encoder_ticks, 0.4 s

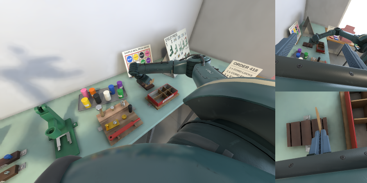R joints 73 55 -90 91 48 -97 -56, 493 -436 66, 6 -61 -79, -100 -9 -1, 2. L joints 69 36 -23 80 -51 82 -38, 500 150 480, -2 -100 -7, -100 2 7, 110. Torso joints 443. Base. Head -36 45. Camera 95 -48 517, 57 -42 -70, -59 -81 0
2879,2670,1024,3084,2592,941,1416,2,2832,2461,1791,2964,1466,2979,1611,110,443,0,0,2048,1635,2557

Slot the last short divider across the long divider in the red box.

2912,2763,1026,3216,2571,997,1264,0,2832,2461,1791,2964,1466,2979,1611,110,443,0,0,2048,1636,2557
